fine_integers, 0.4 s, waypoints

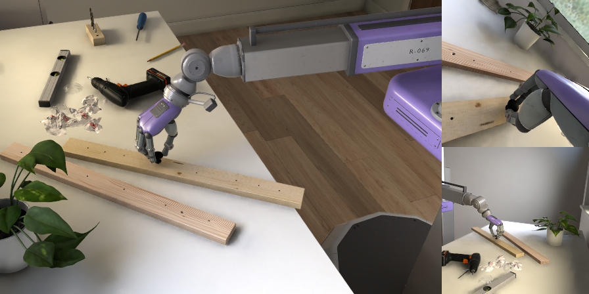R 222 769 50, 0 0 -100, -18 98 0, 20, tips 15 31 121, 21 66 123, 4 65 123, -13 60 119, -27 62 107. Camera -674 1044 842, 69 -34 -63, -41 -91 5
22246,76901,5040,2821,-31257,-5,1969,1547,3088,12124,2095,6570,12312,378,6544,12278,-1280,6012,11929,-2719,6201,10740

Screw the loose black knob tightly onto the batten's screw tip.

22195,76892,4794,2822,-31253,-5,492,1648,4337,11668,2023,5735,12119,468,6004,12085,-1283,6082,11930,-2707,6199,10740
